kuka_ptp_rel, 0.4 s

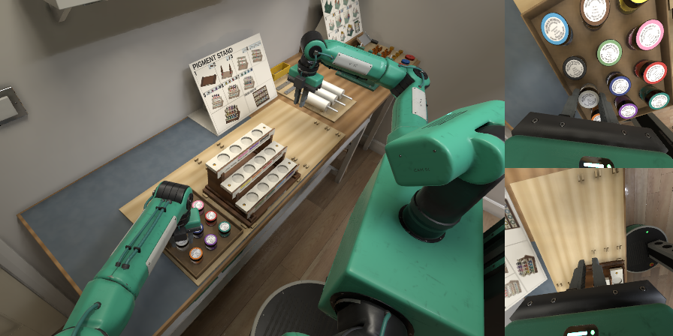R joints 113 83 -95 113 -80 105 -48, 452 -480 220, 0 1 -100, -98 20 0, 14. L joints 97 34 -105 108 92 -77 29, 538 114 51, 0 0 -100, -70 -71 0, 37. Torso joints 543. Camera 217 407 832, 27 -62 -74, -87 -48 8

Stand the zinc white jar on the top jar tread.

R: PTP_REL {A1 -0.01, A2 -0.03, A3 -0.01, A4 -0.10, A5 0.00, A6 0.00, A7 -0.07}
L: PTP_REL {A1 5.55, A2 -2.52, A3 3.77, A4 -1.55, A5 6.90, A6 -4.89, A7 0.84}
L: GRIP(26.8)
